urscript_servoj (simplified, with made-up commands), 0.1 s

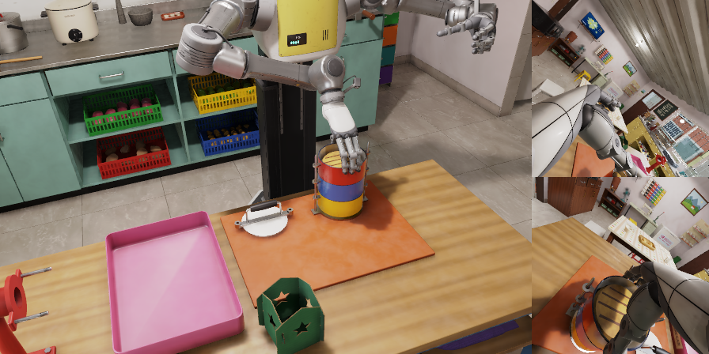R joints 82 51 -95 124 41 -76 108, 613 -96 182, -1 0 -100, 100 -8 -1, 104, tips 8 -15 130, 25 122 128, 7 124 129, -11 122 127. L joints 10 73 -4 133 75 -15 91, 566 248 450, 13 -99 -4, -99 -13 -6, 104, tips 9 10 133, 25 -112 135, 7 -113 135, -11 -113 131. Torso joints 767. Base. Camera 1574 -606 888, -78 23 -58, 32 95 -5
right: servoj([1.4275, 0.8839, -1.6648, 2.1594, 0.7072, -1.3285, 1.8819])
right: rq_move(0)
right: set_thumb([0.008, -0.015, 0.130])
right: set_index([0.025, 0.122, 0.128])
right: set_middle([0.007, 0.124, 0.129])
right: set_ring([-0.011, 0.122, 0.127])
left: servoj([0.1667, 1.2732, -0.0699, 2.3262, 1.3173, -0.2620, 1.5890])
left: rq_move(0)
left: set_thumb([0.009, 0.010, 0.133])
left: set_index([0.025, -0.112, 0.135])
left: set_middle([0.007, -0.113, 0.135])
left: set_ring([-0.011, -0.113, 0.131])
set_torso([0.767])
set_base([0.000, 0.000, 0.0000])

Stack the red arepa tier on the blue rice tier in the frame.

right: servoj([1.4240, 0.8832, -1.6668, 2.1581, 0.7012, -1.3275, 1.8826])
right: set_thumb([0.007, -0.005, 0.131])
right: set_index([0.025, 0.117, 0.130])
right: set_middle([0.007, 0.120, 0.130])
right: set_ring([-0.011, 0.118, 0.129])
left: servoj([0.1704, 1.2724, -0.0717, 2.3243, 1.3184, -0.2643, 1.5894])
set_torso([0.766])
set_base([0.000, 0.000, -0.0002])
